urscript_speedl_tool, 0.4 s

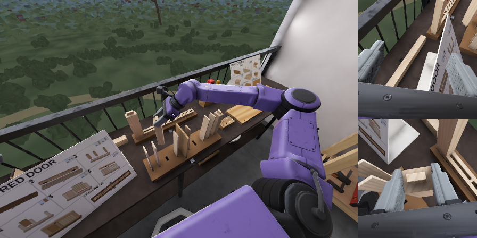R -103 415 375, -70 71 -9, -12 0 99, 41. L -538 304 166, 43 49 76, 82 15 -56, 94. Base. Camera 1482, 0 73 68, 100 0 0

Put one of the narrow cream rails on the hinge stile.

speedl(in_tool([-0.006, 0.082, -0.004, -0.51, 0.00, 0.51]), a=5) # right
rq_move(171) # right
speedl(in_tool([0.000, 0.000, 0.000, 0.00, 0.00, 0.00]), a=5) # left
rq_move(0) # left
set_base([0.000, 0.000, 0.000])
